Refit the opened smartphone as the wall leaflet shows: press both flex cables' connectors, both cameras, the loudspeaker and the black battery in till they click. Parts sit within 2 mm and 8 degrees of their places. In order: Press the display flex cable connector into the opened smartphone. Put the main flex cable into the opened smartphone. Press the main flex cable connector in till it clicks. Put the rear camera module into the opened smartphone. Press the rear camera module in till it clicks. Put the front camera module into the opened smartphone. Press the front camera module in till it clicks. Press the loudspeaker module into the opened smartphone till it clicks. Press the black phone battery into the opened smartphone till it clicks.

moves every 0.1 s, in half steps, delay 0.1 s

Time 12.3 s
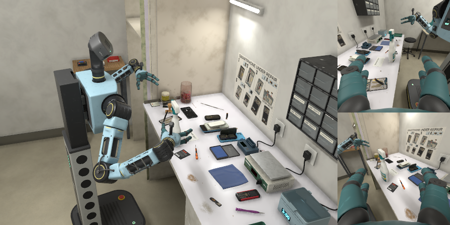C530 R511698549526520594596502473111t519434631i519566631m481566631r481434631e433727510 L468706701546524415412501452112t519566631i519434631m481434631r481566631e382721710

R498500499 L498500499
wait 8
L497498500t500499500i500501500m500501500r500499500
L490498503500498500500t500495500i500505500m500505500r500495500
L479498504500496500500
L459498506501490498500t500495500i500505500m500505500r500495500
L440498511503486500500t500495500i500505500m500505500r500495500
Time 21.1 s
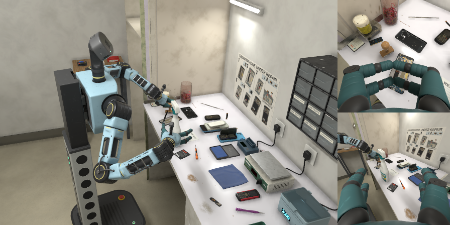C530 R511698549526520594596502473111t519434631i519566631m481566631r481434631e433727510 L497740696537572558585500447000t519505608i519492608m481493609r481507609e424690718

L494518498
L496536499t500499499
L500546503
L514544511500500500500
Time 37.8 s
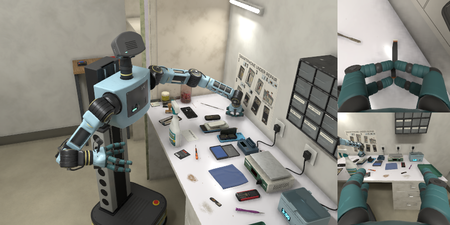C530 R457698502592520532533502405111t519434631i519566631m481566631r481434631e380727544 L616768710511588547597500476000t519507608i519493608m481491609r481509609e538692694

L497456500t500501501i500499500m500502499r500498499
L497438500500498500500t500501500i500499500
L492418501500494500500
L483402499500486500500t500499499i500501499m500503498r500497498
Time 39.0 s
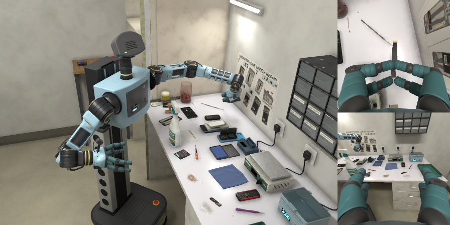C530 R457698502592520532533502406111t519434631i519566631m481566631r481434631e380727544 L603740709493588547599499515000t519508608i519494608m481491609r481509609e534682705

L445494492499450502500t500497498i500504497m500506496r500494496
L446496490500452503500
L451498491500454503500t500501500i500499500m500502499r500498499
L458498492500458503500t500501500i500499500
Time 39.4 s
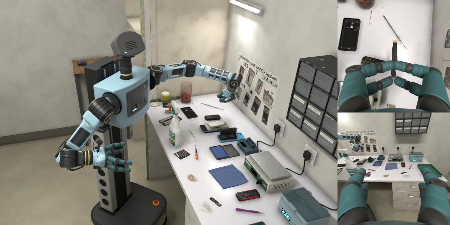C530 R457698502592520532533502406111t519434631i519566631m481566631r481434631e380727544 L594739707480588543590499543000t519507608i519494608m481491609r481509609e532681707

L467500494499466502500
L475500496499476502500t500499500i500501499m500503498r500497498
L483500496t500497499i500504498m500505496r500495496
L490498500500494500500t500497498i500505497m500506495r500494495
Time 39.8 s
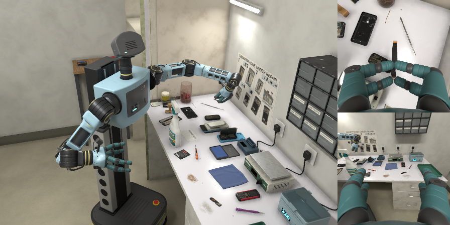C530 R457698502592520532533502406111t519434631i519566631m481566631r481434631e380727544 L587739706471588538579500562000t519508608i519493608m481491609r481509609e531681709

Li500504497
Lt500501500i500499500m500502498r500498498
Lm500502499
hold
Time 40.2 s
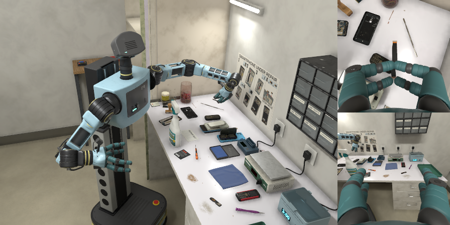C530 R457698502592520532533502406111t519434631i519566631m481566631r481434631e380727544 L586739706470588537578500563000t519507607i519494607m481491609r481509609e531681709

B501498503
Lt500498499i500503498m500504497r500496497 B503491513
Lt500497498i500505497m500506495r500494496 B507480527
B512469542
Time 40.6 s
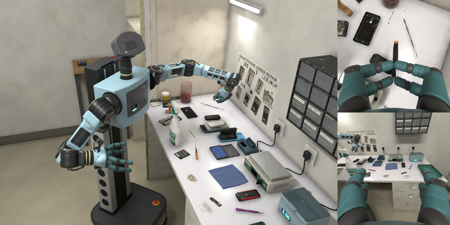C530 R459697501592520534535501406111t519434631i519566631m481566631r481434631e383727538 L584740708469588536576500565000t519507608i519494607m481491609r481509609e527681708

Lt500499499i500502499m500504497r500496497 B516461555
Lt500501501i500499501m500502499r500498499 B519454565
B521449572
B523447576
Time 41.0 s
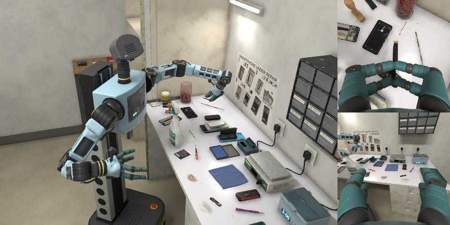C530 R477698488585520549550502413111t519434631i519566631m481566631r481434631e397727510 L566739712464588531565500576000t519508608i519494608m481491609r481509609e508681704

Lt500499500i500501499m500503498r500497498 B523447577
Lt500497498i500503497m500505496r500495496 B523448574
Li500504497m500506496r500494496 B521451568
B518457560
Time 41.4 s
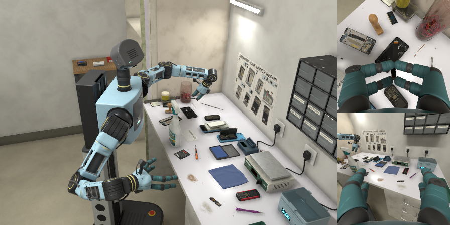C530 R503698476572520566567502426111t519434631i519566631m481566631r481434631e420727481 L542739714458588522547500589000t519507608i519494607m481491609r481509609e488681694

Lt500501501i500500501m500502499r500498499 B514465550
B510475537
Lm500502498 B505485521
hold
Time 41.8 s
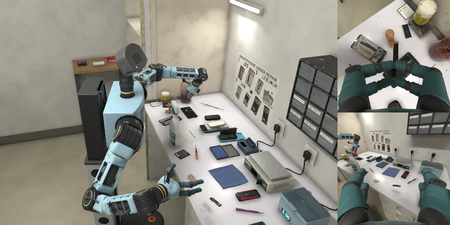C530 R521698471563520575577502436111t519434631i519566631m481566631r481434631e434727468 L528739713455588517534500594000t519508609i519494608m481491609r481509609e478681687

Lt500498499i500502498m500504497r500497498
Lt500497498i500504497m500506496r500494496
hold
Lt500500499i500500499m500503498r500497498
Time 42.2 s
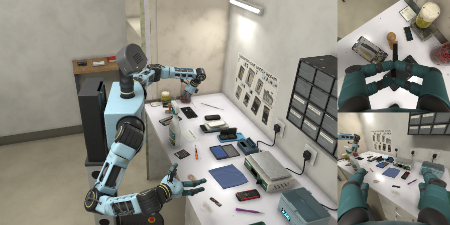C530 R521697472562520575577502436111t519434631i519566631m481566631r481434631e434727468 L527739713455588516534500594000t519507608i519494607m481491609r481509609e478681687

Lt500501500i500499500m500502499r500498499
hold
hold
L494498495500496500500t500499499i500501499m500503498r500497498
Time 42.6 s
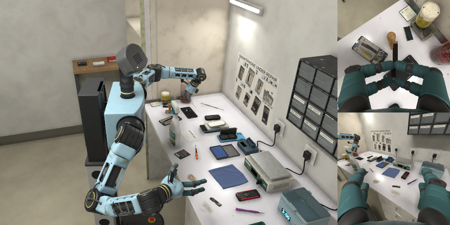C530 R521698472562520575577502436111t519434631i519566631m481566631r481434631e434727468 L527739713455588516534500594000t519508608i519493608m481491609r481509609e478681687

L489498491500490500500t500497498i500504498m500505496r500495496
L481498482500480500500i500504497m500506496r500494496
L475500477500470500500
L470500471500460500500t500501501i500499501m500502499r500498499
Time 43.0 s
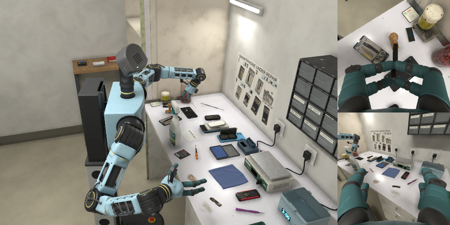C530 R521698472562520575577502436111t519434631i519566631m481566631r481434631e434727468 L525739711454588513527500596000t519507607i519494607m481491609r481509609e476681687

L465500467500456500500i500499501
L463500466500452500500
L462502464499452502500m500502498
L465504464497452500500t500498499i500502498m500504497r500496497
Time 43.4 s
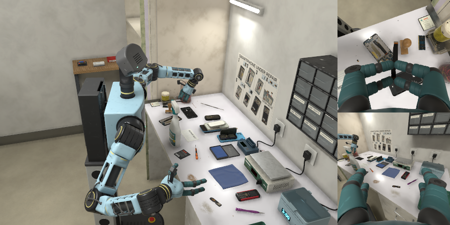C530 R521698472562520575577502436111t519434631i519566631m481566631r481434631e434727468 L520740706452588503505499600000t519508608i519493608m481491609r481509609e472680688

L465506464497452500500t500497498i500504497m500506496r500494496
L465506464498452499500m500506496
L465510464500452500500t500499499i500502499m500504497r500496497
L467516464499452502500t500501501i500499501m500502499r500498499
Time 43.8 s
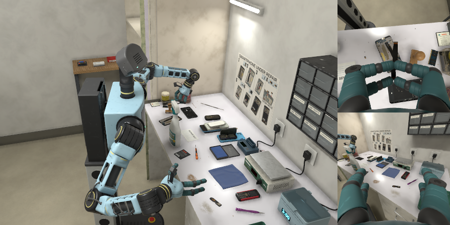C530 R521698472562520575577502436111t519434631i519566631m481566631r481434631e434727468 L515741700454588489477500597000t519507608i519494607m481491609r481508609e466679690

L471526466497452500500
L474544472497458500500
L477562477498464499500t500499499i500501499m500503498r500497498
L484570485t500497498i500504497m500505496r500495496
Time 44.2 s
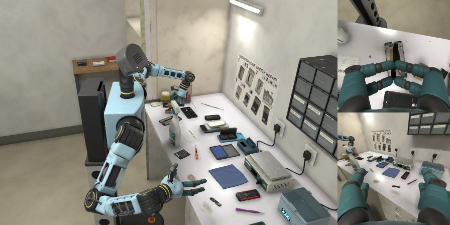C530 R521698472562520575577502436111t519434631i519566631m481566631r481434631e434727468 L510745694458588477451500587000t519508609i519493608m481491609r481508609e461677690

L492566491500488500500m500506496r500494496
L495550496m500506495
L500534497t500501500i500499500m500502498r500498498
Lr500498498
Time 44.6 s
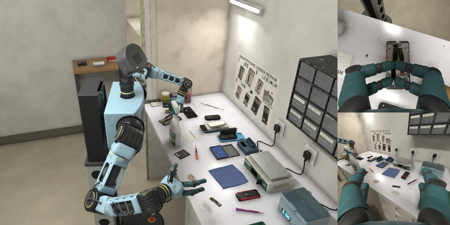C530 R521698472562520575577502436111t519434631i519566631m481566631r481434631e434727468 L508756692460588473443500582000t519507608i519494607m481491609r481508609e461679690

L498506499r500498498
Lt500499500i500501500m500503498
Lt500497498i500504498m500506496r500495497
Lr500494496
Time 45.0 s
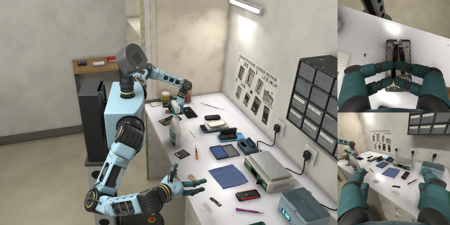C530 R521698472562520575577502436111t519434631i519566631m481566631r481434631e434727468 L508759692460588473443500582000t519508608i519493607m481491609r481508608e462679690

hold
Lt500501500i500499500m500502498r500498499
hold
hold
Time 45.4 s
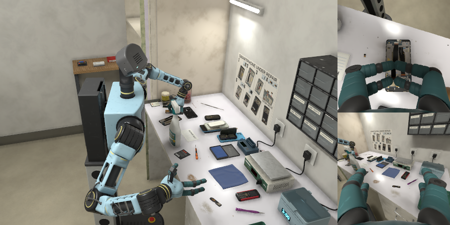C530 R521698472562520575577502436111t519434631i519566631m481566631r481434631e434727468 L508759692460588473443500582000t519507607i519494607m481491609r481508608e462679690

Lm500502499
Lt500498499i500503498m500505497r500496497
Lt500497498i500505497m500506496r500494496
L500506500498500503500
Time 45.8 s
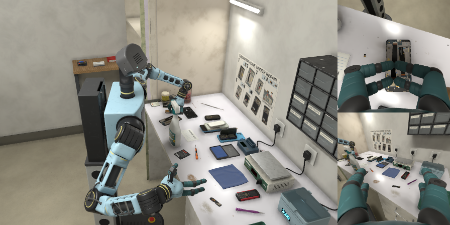C530 R521698472562520575577502436111t519434631i519566631m481566631r481434631e434727468 L508759692460588473443500582000t519508608i519493607m481491609r481509609e462679690

L500518500494498508500t500499499i500502499m500505497r500496497
L503534500490496513500t500501501i500499501m500502499r500498499
L503544500490496513500
L502542501491498511500
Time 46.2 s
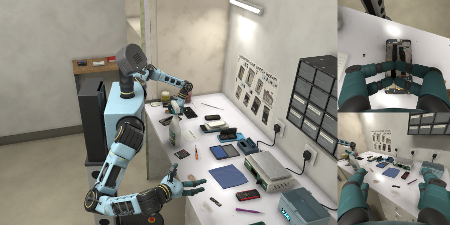C530 R521698472562520575577502436111t519434631i519566631m481566631r481434631e434727468 L508761692457585469442500581000t519507607i519494607m481491609r481509609e465681690

L500530500t500499500i500501500m500503498r500498498
L498518499t500497499i500503498m500505497r500495497
L498510499t500497498i500504497m500506496r500494496
Lt500498499i500502498m500505497r500496497
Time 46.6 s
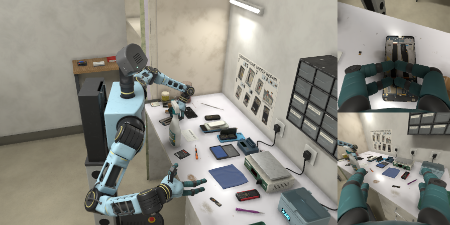C530 R521698472562520575577502436111t519434631i519566631m481566631r481434631e434727468 L508767692454581465441501581000t519507608i519494608m481491609r481509609e470686688

Lt500501500i500499500m500502499r500498499
hold
hold
Lt500499500i500501500m500503498r500498499
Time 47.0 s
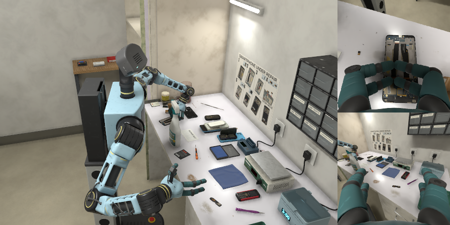C530 R521698472562520575577502436111t519434631i519566631m481566631r481434631e434727468 L508768692454582466441500581000t519508608i519493607m481491609r481508608e470686688

Lt500498498i500504498m500505496r500496497
Lt500497498i500505497m500506495r500495496
hold
Lt500500501i500499500m500502498r500499499
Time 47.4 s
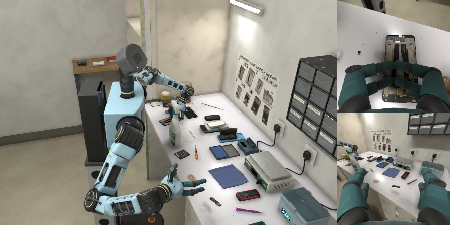C530 R521698472562520575577502436111t519434631i519566631m481566631r481434631e434727468 L508768692454582466441500581000t519507608i519494607m481491609r481508608e470686688

Li500499501
hold
L497500500
L497502500t500499498i500502498m500504497r500497498
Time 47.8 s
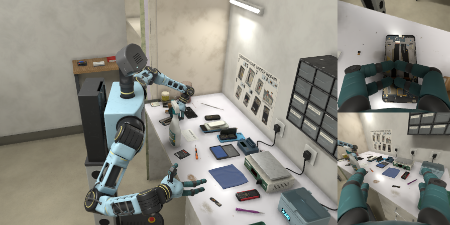C530 R521698472562520575577502436111t519434631i519566631m481566631r481434631e434727468 L508768692454582466441500581000t519508609i519493608m481491609r481508608e470686688

Lt500497498i500504497m500506496r500495497
Lt500497498
Lt500500501i500500501m500503498r500499500
Lt500501500
Lt500501500
Lm500502499
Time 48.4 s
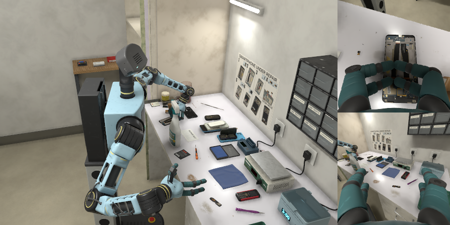C530 R521698471562520575577502436111t519434631i519566631m481566631r481434631e434727468 L508768692454582466441501581000t519508608i519493608m481491609r481508608e470686688

L497500500t500498499i500502498m500504497r500497499
L497498500t500497498i500504497m500507496r500495497
L498498499500494500500
L498498499500490500500t500501500i500499500m500503499r500499500
L500500497500490500500t500501500i500499500m500502498
L498502499
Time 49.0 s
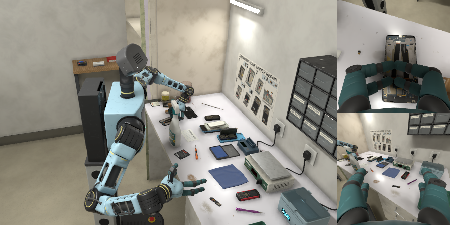C530 R521698472562520575577502436111t519434631i519566631m481566631r481434631e434727468 L508768692455582465439500579000t519507608i519494607m481491609r481508608e470686688

Lt500499500i500501500m500503498r500498499
Lt500497499i500503498m500505496r500496498
Lt500497498i500504497m500507495r500495497
Li500504497
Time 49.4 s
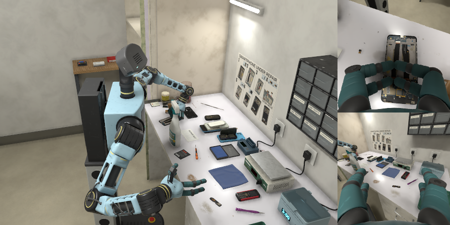C530 R521698471562520575577502436111t519434631i519566631m481566631r481434631e434727468 L508768691456582464437500578000t519507608i519494608m481491609r481508608e470686688

Lt500501500i500500501m500503498r500499500
Li500499501
hold
Lm500502498
Lt500498499i500502498m500504497r500497498
Li500504497m500506496r500496497
Lt500499499i500502498m500504497r500497498
Lt500502501i500498501m500501499r500500501
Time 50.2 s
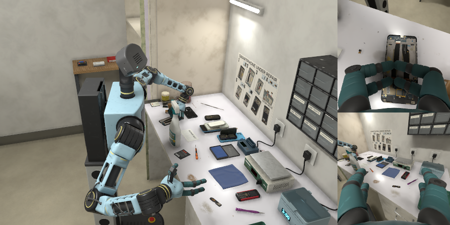C530 R521698472562520575577502436111t519434631i519566631m481566631r481434631e434727468 L508768691456582464437500578000t519507608i519494607m481491609r481508607e470686688

Lt500504502i500495502m500498500r500503502
Li500495502r500504502
Lt500503501m500498500
Lr500505502
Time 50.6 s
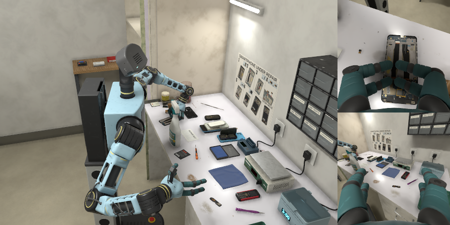C530 R521698471562520575577502436111t519434631i519566631m481566631r481434631e434727468 L508768691456582464437500578004t519511609i519490609m481489609r481509607e470686688

L500496500
L497490500r500505503
L496478499500506500500
L493466499500518500500r500501501
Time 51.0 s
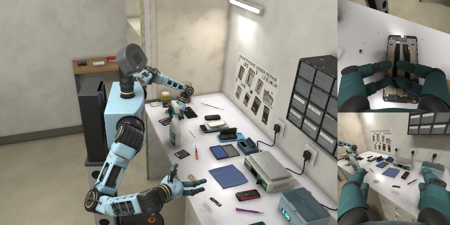C530 R521698472562520575577502436111t519434631i519566631m481566631r481434631e434727468 L508767692456582464437500578006t519512609i519489609m481489609r481513609e470686688

L488466498500544500500r500499500
L483474499500572500500r500498499
L478484498500594500500
L478490498500604500500
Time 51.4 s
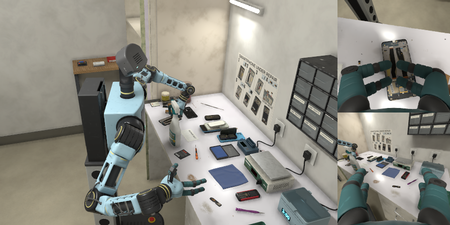C530 R521698472562520575577502436111t519434631i519566631m481566631r481434631e434727468 L505762692446582482469501595007t519512609i519489609m481489609r481512609e467683689

L480494499500606500500
L481496498500608500500
L483498499501606498500
L484500498501606498500
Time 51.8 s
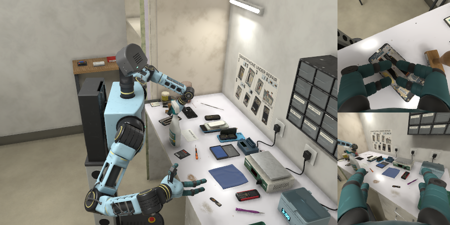C530 R521698472562520575577502436111t519434631i519566631m481566631r481434631e434727468 L502761693447583518533500595007t519512609i519489609m481488609r481512609e464681690

L487500497500602500500
L490502497500594500500
L492506497500572500500
L494510498500548500500
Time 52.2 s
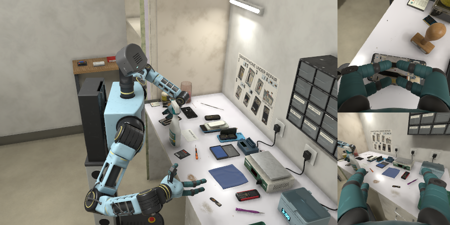C530 R521698472562520575577502436111t519434631i519566631m481566631r481434631e434727468 L501762693463583542575500566007t519512609i519489609m481488609r481512609e459678690

L497510498500526500500
hold
hold
hold
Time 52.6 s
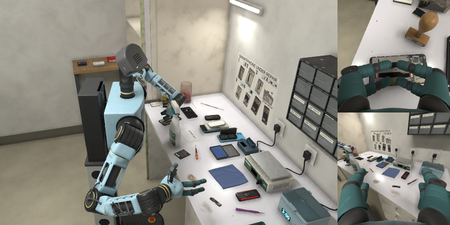C530 R521698472562520575577502436111t519434631i519566631m481566631r481434631e434727468 L501763693470583548585500553007t519512609i519489609m481488609r481512609e457677690

L499498502
hold
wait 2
L498504503500498500500t500505500i500495500m500495500r500504500
L498508506t500515502i500485502m500485502r500515502
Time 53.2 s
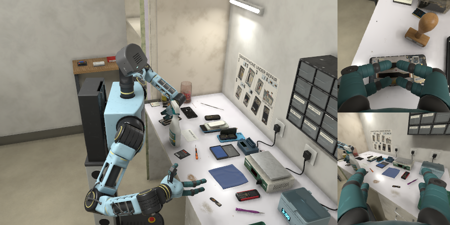C530 R521698472562520575577502436111t519434631i519566631m481566631r481434631e434727468 L501763693470583548585500553008t519512609i519488609m481488609r481512609e457677690

L498512506500498500500t500522508i500477508m500478508r500522508
L499512502
L500512500m500488506
L498512499
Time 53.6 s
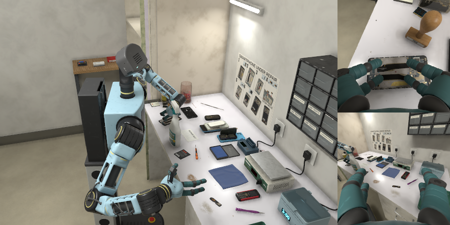C530 R521698472562520575577502436111t519434631i519566631m481566631r481434631e434727468 L500765694470583547584500554047t519533617i519469616m481469616r481531616e457677690

L500510500
L498508499
hold
L498506499
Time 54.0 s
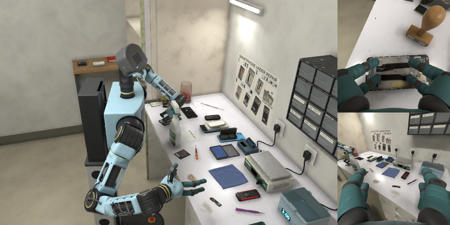C530 R521698471562520575577502436111t519434631i519566631m481566631r481434631e434727468 L500766694470583547584500554052t519534617i519466617m481466617r481534617e458678690

hold
L500508500
Lm500499501r500501501
hold
Lm500498501
hold
Lr500502501
hold
hold
Lm500497502
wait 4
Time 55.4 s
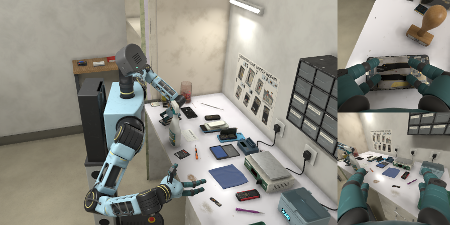C530 R520698471563520575577502436111t519434631i519566631m481566631r481434631e434727468 L500767694470583547584500554052t519534617i519466617m481466617r481534617e458678690

Lr500503502
hold
Lm500496502
hold
R508502506499502502500t500512500i500488500m500488500r500512500 L499500502
R517508514496504502500 L499488502
R539518531492510507500t500511500i500489500m500489500r500511500 L499460502
R564528548487516513500t500510499i500490499m500490499r500510499 L500426500m500499500r500502500
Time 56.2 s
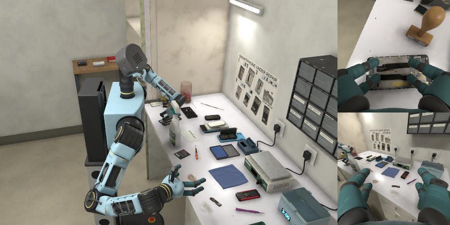C530 R524699473564523574575502434093t519446631i519555632m481555632r481445632e434727468 L501764694470583547584500554052t519534617i519466617m481463619r481536619e457677690

R587540564483524518500t500511498i500490499m500490499r500510499 L500396500502504501500m500502499r500499499
R602548574478528521500t500511494i500489496m500489496r500511496 L503378502502508501500
R610552580477532523500t500514486i500488489m500488489r500512489 L508376506503522502500m500502499r500498499
R613552583478532524500t500516483i500483483m500483483r500517483 L515386510508538503500
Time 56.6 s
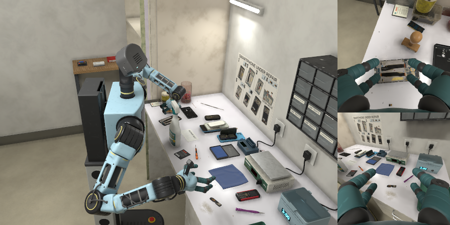C530 R538706483569536563567502425071t519457628i519545630m481545630r481455630e435726465 L501748694472583549586499551052t519534617i519466617m481465618r481535618e452672690

R612552581481532523500t500513486i500485484m500485484r500515484 L523408513509558505500
R605548576481532523500t500510490i500488487m500488487r500512487 L528430517512572504500
R588540563484528520500t500509495i500491492m500491492r500509492 L532452521515580504500e450470486
R564528545489522514500t500509497i500492495m500492495r500508495 L534466522517584501500
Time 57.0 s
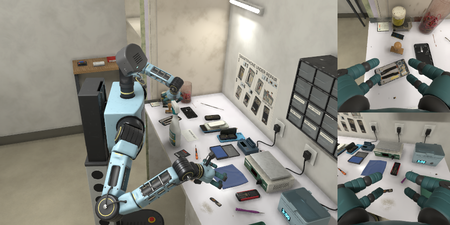C530 R558716497572553545552502415038t519474611i519528613m481528613r481472613e449718451 L506733697489579560598500519052t519534617i519466617m481465617r481535617e444666689

R538518526494514508500t500509499i500491498m500491498r500509498 L534478522517586498500
Ri500492499m500492499r500509499 L533484523515588497500
Rt500504499i500498498m500498498r500503498 L531488522515590494500
Rt500508496i500491494m500491494r500509494 L531492522513588493500
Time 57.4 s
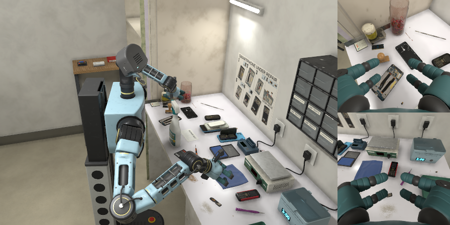C530 R564719502572559537545501411019t519483609i519519610m481519610r481482610e462712445 L513729701521573565595500469052t519534617i519466617m481465617r481534617e435659685

Rt500502499i500496498m500496498r500504498 L528494520512582492500e441462458
Rt500504497i500491496m500491496r500508496 L523498519509570492500
Rt500496502i500501503m500501503r500498503 L519498515506556492500
L513500510502540494500
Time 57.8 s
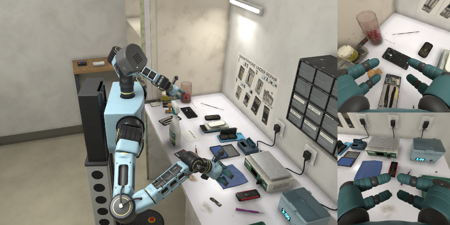C530 R564719501572559537545501411008t519488607i519512606m481512606r481488606e462711445 L518728704551568553571501430052t519534617i519466617m481465617r481534617e425652678

Ri500504503m500504503 L506498505501524496500
hold
L499498502
hold
